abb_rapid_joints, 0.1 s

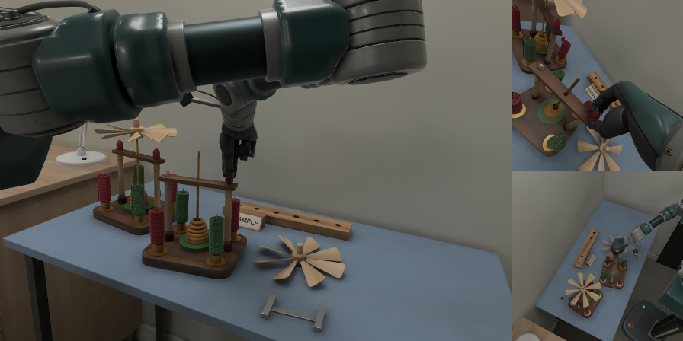R joints 108 50 -114 123 68 -45 44, 481 -53 1010, 0 1 -100, 77 64 1, 9, tips 15 33 124, 24 57 125, 7 58 125, -10 43 56, -22 41 51. Torso joints 721. Base. Camera -104 -580 1248, 76 59 -28, 62 -78 6
MoveAbsJ [107.9,50.3,-114.0,123.3,68.2,-45.1,44.1], vmax, fine, tool0;
g_MoveTo 9.2;
Set_thumb [15.2,33.3,123.9];
Set_index [24.2,57.3,125.0];
Set_middle [6.6,57.8,125.1];
Set_ring [-10.0,42.9,56.1];
Set_little [-21.7,41.5,51.2];
Set_torso [720.6];
Set_base [0.0,0.0,0.0];

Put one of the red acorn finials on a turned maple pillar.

MoveAbsJ [106.8,50.0,-114.4,123.2,66.7,-45.0,44.7], vmax, fine, tool0;
g_MoveTo 0.0;
Set_thumb [17.0,53.9,115.9];
Set_index [21.9,47.4,121.4];
Set_middle [5.3,45.9,120.3];
Set_ring [-10.1,43.2,55.9];
Set_little [-21.3,41.5,51.2];
Set_base [0.1,0.0,0.0];
